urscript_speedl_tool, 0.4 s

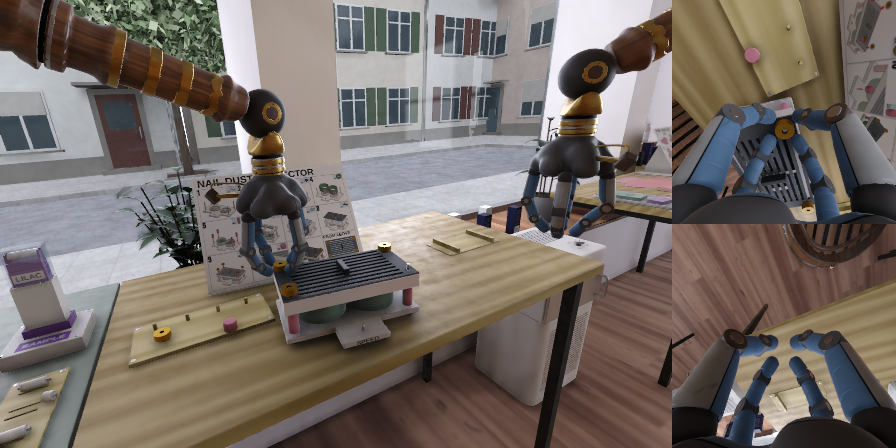R 445 231 616, 0 100 0, -77 0 64, 30, tips 0 -25 178, 25 0 179, 0 25 178, -25 0 179. L -129 265 585, -1 100 0, -75 -1 66, 41, tips 0 30 179, 30 0 178, 0 -30 178, -30 0 179. Base. Camera 378, -2 31 95, 100 6 0

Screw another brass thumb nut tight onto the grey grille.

speedl(in_tool([0.000, 0.000, 0.000, 0.00, 0.00, 0.00]), a=5) # right
rq_move(215) # right
set_thumb([0.000, 0.000, 0.000]) # right
set_index([0.000, 0.000, 0.000]) # right
set_middle([0.000, 0.000, 0.000]) # right
set_ring([0.000, 0.000, 0.000]) # right
speedl(in_tool([0.001, 0.001, 0.000, 0.00, 0.01, -1.57]), a=5) # left
rq_move(210) # left
set_thumb([0.000, -0.015, 0.000]) # left
set_index([-0.010, 0.000, 0.002]) # left
set_middle([0.000, 0.009, 0.003]) # left
set_ring([0.014, -0.001, 0.000]) # left
set_base([0.000, 0.000, 0.000])
